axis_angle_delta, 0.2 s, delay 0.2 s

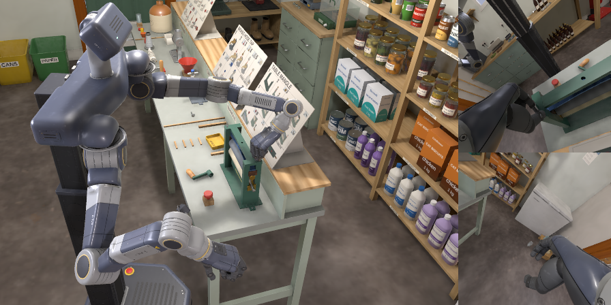R 430 -442 322, 0 0 -100, 97 26 0, 40, tips 15 20 124, 23 74 125, 6 75 125, -10 40 66, -21 39 59. L 531 164 242, -1 -1 -100, 90 43 -1, 0, tips 27 -39 123, 16 -57 125, 7 -45 62, -10 -43 56, -22 -41 51. Base. Camera 462 -1120 1243, -3 79 -61, 100 5 2

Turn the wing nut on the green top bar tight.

right position: 0.0 -0.1 0.0; thumb: 0.0 0.0 0.0; index: 0.0 0.1 0.0; ring: 0.0 0.0 0.0; little: -0.1 0.0 0.0
left position: 0.0 0.0 0.0; rotation: 0.00 -0.01 -1.00 11.6; thumb: -1.6 -3.2 -1.8; index: 0.7 3.8 -2.4; middle: 0.0 0.0 0.0; ring: 0.0 0.0 0.0; little: 0.1 0.0 0.0
base: 0.0 0.0 0.0
